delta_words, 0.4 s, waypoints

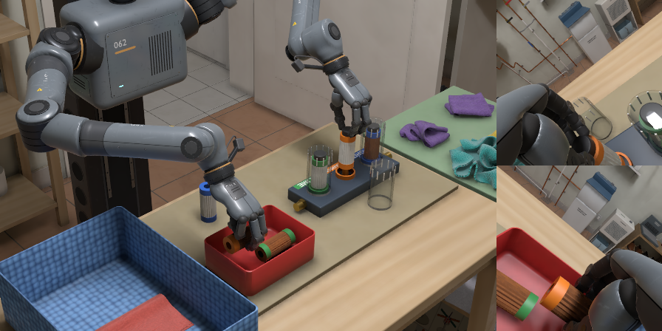R -11 1057 1371, 0 100 0, 67 0 -74, 28, tips 17 24 123, 25 68 124, 6 68 124, -14 43 56. L 230 982 1694, 1 100 0, -69 1 72, 19, tips 16 -28 123, 25 -63 125, 6 -64 124, -14 -43 56. Base. Camera 1990, 0 54 84, 100 1 0

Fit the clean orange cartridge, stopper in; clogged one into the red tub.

R left 1 down 24 tipaway 0 close 15t506542481i498478492m500479491r500500500 L down 22 tipaway 0 close 15t508458479i498525489m500521489r500500500 B500500500
